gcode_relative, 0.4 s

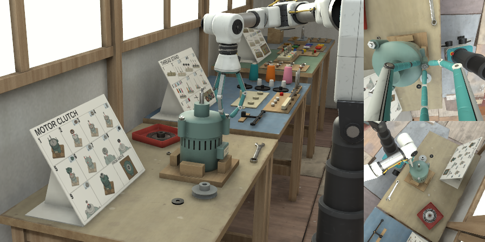R 394 -190 216, 0 0 -100, -76 65 0, 26, tips 0 -20 200, 16 10 199, -16 10 199. Base. Camera 59 1417 696, 28 -91 -29, -96 -29 1

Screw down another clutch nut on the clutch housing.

G91 G1 X-0.4 Y-0.1 Z0.4 A0.2 B0.2 C44.8 S26.9
